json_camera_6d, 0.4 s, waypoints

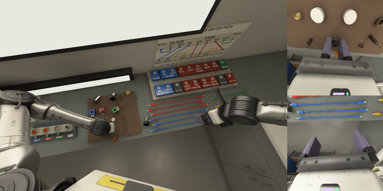R 307 97 504, -4 29 96, 94 -30 13, 94. L -215 219 694, 0 36 93, 99 -13 5, 23. Base. Head 12 69. Camera 766, 0 -36 -93
{"right": {"position": [0.307, 0.097, 0.504], "rotation": [-0.330, -0.906, 0.264, 0.943, -0.305, 0.132], "gripper": 0.094}, "left": {"position": [-0.215, 0.219, 0.694], "rotation": [-0.136, -0.924, 0.357, 0.991, -0.126, 0.051], "gripper": 0.023}, "base": [0.000, 0.000, 0.000], "head": [0.211, 1.199]}

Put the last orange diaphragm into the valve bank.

{"right": {"position": [0.307, 0.097, 0.504], "rotation": [-0.330, -0.906, 0.264, 0.943, -0.305, 0.132], "gripper": 0.094}, "left": {"position": [-0.215, 0.220, 0.698], "rotation": [-0.137, -0.924, 0.357, 0.991, -0.127, 0.051], "gripper": 0.020}, "base": [0.000, 0.000, 0.000], "head": [0.211, 1.199]}
